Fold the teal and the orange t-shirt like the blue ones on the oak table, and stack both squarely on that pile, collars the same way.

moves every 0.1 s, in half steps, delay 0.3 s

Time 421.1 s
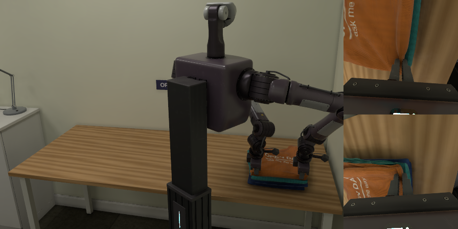C519 R646712617511593536474538411007e652598535 L596713631511593536474538411005e579606664

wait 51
R499502498 L496502499
R497504497500500500508 L497504497500500500510
R495504495498500501500 L497504495498500499500
R496502493496500501525 L495502495496498501527
R496500491496500501500 L494500490496498501500
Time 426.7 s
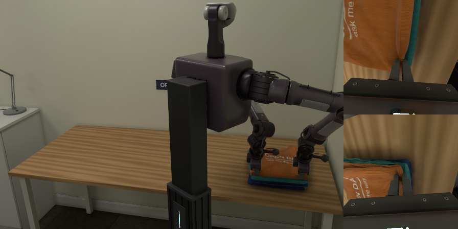C519 R646713617511593536474538411007e652598535 L596713631511593536474538411005e579606664

R495498488496500501500 L495498488496500501500
R495498488496500501500 L495498488496500501500
R494498490494500500500 L494500492494500500500
R494496490493500502500 L492498490493500502500
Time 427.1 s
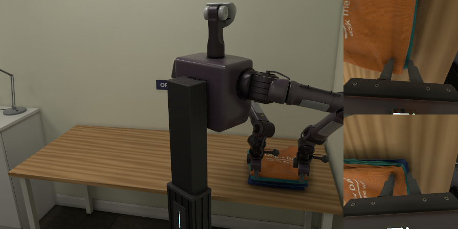C519 R646714615510594534474535410032e652598535 L596714629510593534474536410032e578606664

R495492488491500502500 L495492486491500502500
R493486486491500502500 L494486484491500502500
R493482486491500502500 L493482486491500502500
R493478486491500502500 L493478488491500502500
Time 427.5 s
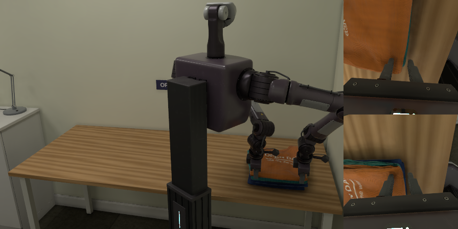C519 R645713612508595529474531409032e652597535 L595713627508595530474531409032e578606665

R495470488491500502500 L494472490491500504500
R495462495491500504500 L495464495491500504500
R498456501491500504500 L496458501491500502500
R500450508491500502500 L495450509491500502500e496460532
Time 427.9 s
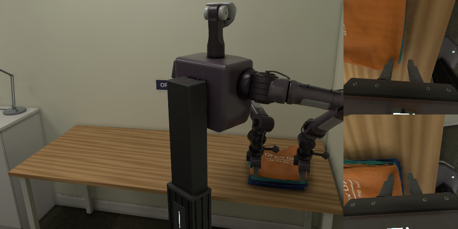C519 R644708609507597522473523407032e652594535 L594708623506597522473523406032e577603670

R502444517491500502500e510474523 L495444517493500502500e497440534
R505438526491500502500 L494440529493500502500e489434542
R511436536491500502500 L491438541491500502500e478426550
R512440547491500504500 L488440553491500504500
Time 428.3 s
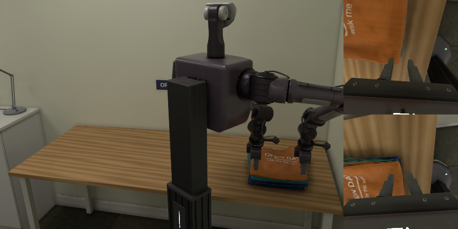C519 R645697610504599516473516405032e654590537 L594697625505599516473517405032e576594677

R515442554491500504500 L485442562491500504500e451444568
R519444561491500502500 L487446571493500502500
R519450567494500500500 L486452577496500501500
R521458570496500501500 L485458579496500501500
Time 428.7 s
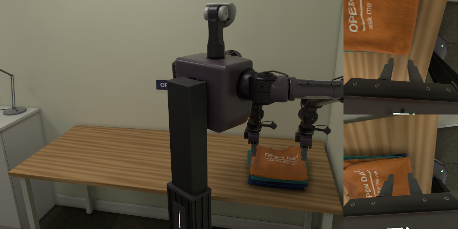C519 R648685618502599510472510404032e656585544 L592686634503599510473510404032e571583686

R521464570496500501500 L487464579495500503500
R519472567496500501500 L488472577
R518478565e488486575 L487480573498500501500
R518484557496500501500e485480573 L489486565496500501500
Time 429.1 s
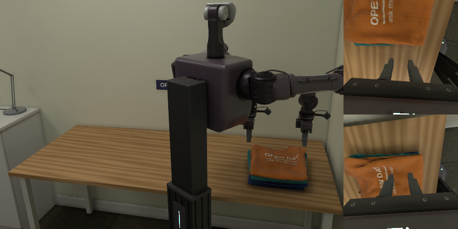C519 R653675634501600505472506404032e657581559 L590675651502600505473506404032e556573701

R516490548e481482570 L491490556496500501500
R512494539496500499500e483492557 L494494544498500501500
R507496527496500499500e483496547 L496498532498500501500
R503498511e491502527 L498498516
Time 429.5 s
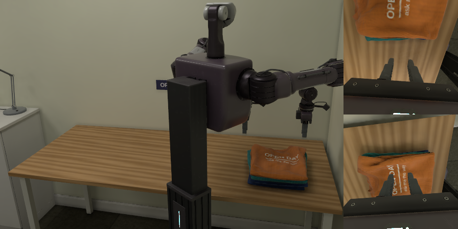C519 R657671649500600502472502404032e653576578 L587671668501600501472502404032e538569712

Re498504508
L499498496
hold
hold
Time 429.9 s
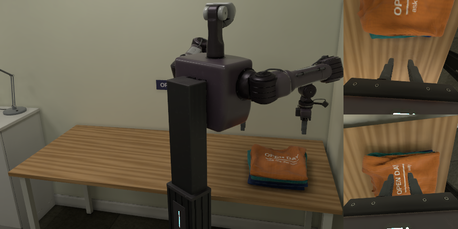C519 R659671653500600500472500404032e651576583 L587671673500600500472500404032e534569713

R498500499
hold
L501500498
hold
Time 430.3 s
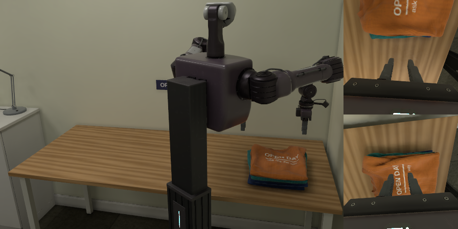C519 R659671653501600500472500404032e652576583 L587671673500600500472500404032e534568713

hold
L499498498
hold
R502498501500500500503 L498498501500500500503
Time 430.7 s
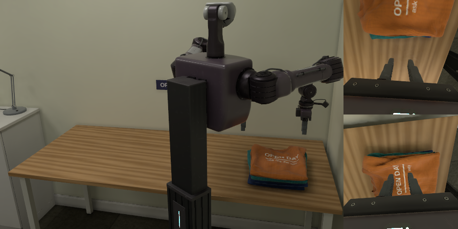C519 R659671653501600500472500404032e651576583 L587671673500600500472500404032e535569713

R507498506 L500498508
R513498512500498500510 L500498515500500500509
R522498518 L501500521
R527500522500500500517 L501500527500500500517
R531500525 L502498532
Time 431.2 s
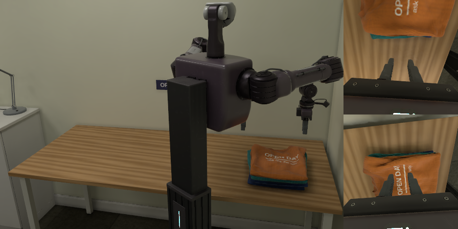C519 R660671654500600500472500404032e651576584 L587671674500600500472500404032e534569713

R533498525500500500508 L503498534500498500525
R534498528 L503498534
R534498528500500500508 L503498534500500500508
R534498526 L504498532
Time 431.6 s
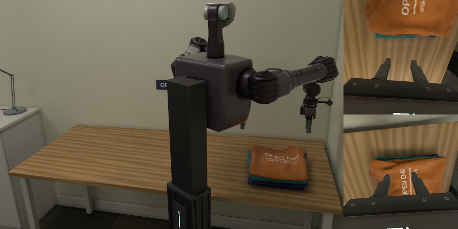C519 R667671659500600500473500404057e648577590 L588671681500600500472500404054e531569714

R531498523501500498506 L502498530502500501507
R528498520 L501500527
R523500514502500501503e445536558 L500500523500500500503
R516498510e452534549 L502498517
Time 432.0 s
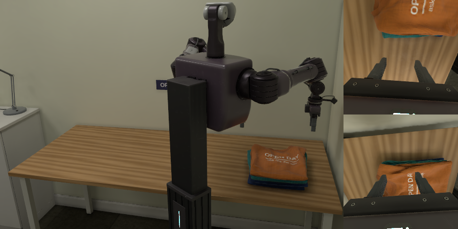C519 R675671666500600499473499404072e642580601 L589671689500600500473500404071e528569715

R509494506 L502498509
R500494500501500498500 L499498502
hold
hold
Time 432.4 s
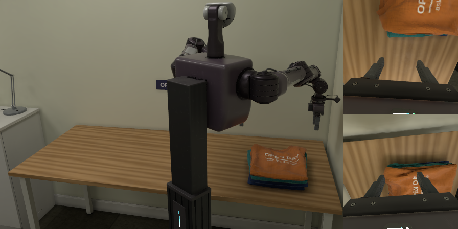C519 R680671671499600500473500404075e632586612 L590671694500600500473500404075e527569715

R497500489
hold
hold
L499498496
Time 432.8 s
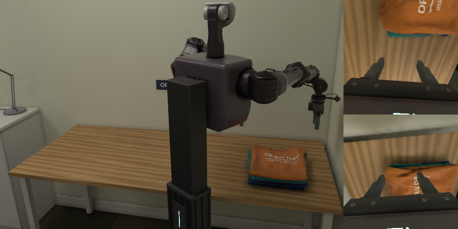C519 R680671671500600500473500404075e630587614 L589671694500600500473500404075e526569715

hold
hold
L501498496
hold
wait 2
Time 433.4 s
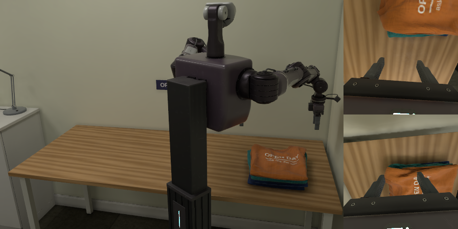C519 R681671671500600500473500404075e630587614 L590671694500600500473500404075e526569715

R494500492 L499502498
R494508492e498516501 L499510498e507508498
R494522492e498528501 L499520498e507520498
R496532493e498538501 L499530498e504534499
R496540493e498546501 L499542498e506544500
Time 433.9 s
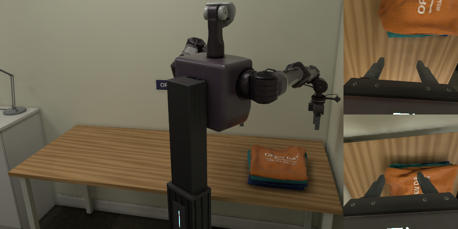C519 R681671671500600500473500404075e630587614 L590672694500600500473500404075e527569715

R496550493e495554503 L499552498e508550500
R496548491e495552503 L499548498e508548500
R496538493e498544501 L499538498e506540500
R496536493e498544501 L499538498e504540499
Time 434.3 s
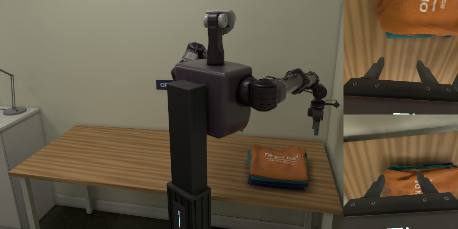C519 R680680671500600500473500404075e630594614 L590680694500600500473500404075e527575715

R494540492e498548501 L499540496e506544500
R494540492e498548501 L499540496e504544499
R496538493e498546501 L501538498e504544499
R498540493e498546501 L501542498e504544499
